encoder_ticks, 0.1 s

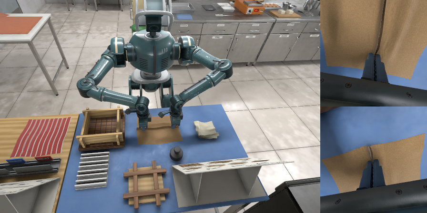R joints 82 31 -94 103 -98 84 -15, 430 -91 13, 0 -1 -100, -100 4 0, 2. L joints 101 25 -118 102 96 -66 -19, 433 88 13, 0 0 -100, -100 4 0, 2. Torso joints 320. Base. Camera 1059 -108 862, -68 12 -72, 13 99 4
2982,2396,979,3217,928,3005,1879,2,3201,2333,707,3210,3136,1301,1833,2,320,0,0,2048

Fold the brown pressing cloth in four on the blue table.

2988,2401,982,3234,935,3014,1889,0,3209,2339,709,3228,3140,1295,1843,1,320,0,0,2048
